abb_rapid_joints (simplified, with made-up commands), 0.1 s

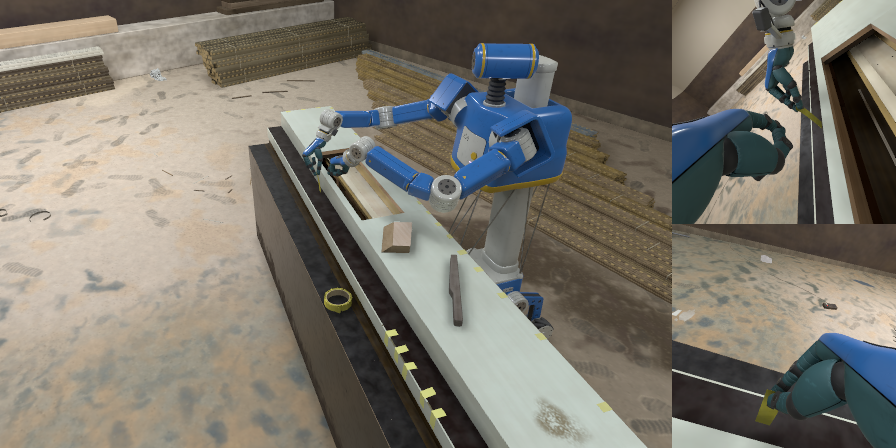R joints 42 54 -26 88 62 -72 48, 665 -267 797, -7 40 -91, 96 -21 -17, 0, tips 16 39 124, 18 51 126, 6 45 63. L joints 66 26 -45 80 71 -63 -8, 633 -82 843, 6 -12 -99, -44 89 -14, 0, tips 33 -78 94, 29 -110 121, 5 -40 64. Torso joints 445. Base. Camera 1218 1590 1786, -27 -80 -54, -95 33 0
T_ROB_R: MoveAbsJ [42.2,54.4,-26.3,87.9,62.4,-71.7,47.8], v10, fine, tool0;
T_ROB_R: g_MoveTo 0.0;
T_ROB_R: Set_thumb [15.9,39.4,124.5];
T_ROB_R: Set_index [17.6,51.1,125.6];
T_ROB_R: Set_middle [6.1,44.8,63.1];
T_ROB_L: MoveAbsJ [65.7,26.0,-44.9,80.4,71.0,-63.2,-8.2], v10, fine, tool0;
T_ROB_L: g_MoveTo 0.0;
T_ROB_L: Set_thumb [33.0,-78.3,94.4];
T_ROB_L: Set_index [29.1,-110.1,121.1];
T_ROB_L: Set_middle [5.2,-40.0,64.1];
Set_torso [445.4];
Set_base [0.0,0.0,0.0];

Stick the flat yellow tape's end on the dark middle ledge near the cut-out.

T_ROB_R: Set_thumb [17.4,50.5,120.4];
T_ROB_R: Set_index [18.5,40.0,120.7];
T_ROB_R: Set_middle [6.1,44.8,63.0];
T_ROB_L: Set_thumb [33.0,-78.2,94.4];
T_ROB_L: Set_index [29.2,-109.9,121.2];
T_ROB_L: Set_middle [5.8,-39.6,64.5];
Set_base [0.1,-66.7,0.0];
